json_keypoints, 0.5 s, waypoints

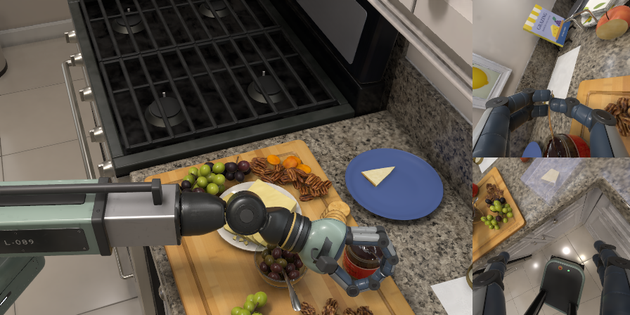R 510 -8 1100, 28 34 -90, 28 -92 -26, 126, tips 0 -75 146, 12 74 147, -12 74 147. L 727 447 1046, 94 18 -30, -17 -52 -83, 0, tips 0 5 128, 12 -7 130, -12 -9 130. Camera 717 -99 1788, -30 64 -71, 90 43 1
{"right": {"points": [476.4, -47.8, 1208.0, 489.1, 60.0, 1118.8, 530.0, -75.1, 1081.1], "thumb": [0.0, -74.9, 145.6], "index": [11.5, 73.6, 146.7], "middle": [-11.5, 73.6, 146.7]}, "left": {"points": [614.6, 426.1, 1082.2, 725.2, 442.1, 1037.4, 728.6, 452.6, 1054.1], "thumb": [0.0, 5.4, 127.6], "index": [11.5, -7.1, 129.9], "middle": [-11.5, -8.7, 129.6]}}

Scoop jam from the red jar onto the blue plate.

{"right": {"points": [476.3, -47.6, 1208.0, 489.0, 60.1, 1118.8, 530.0, -75.0, 1081.1]}, "left": {"points": [629.3, 389.3, 1100.8, 732.8, 422.6, 1049.2, 738.7, 427.1, 1067.8], "thumb": [0.0, -2.9, 123.2], "index": [11.5, 2.8, 123.9], "middle": [-11.5, -1.7, 125.2]}}
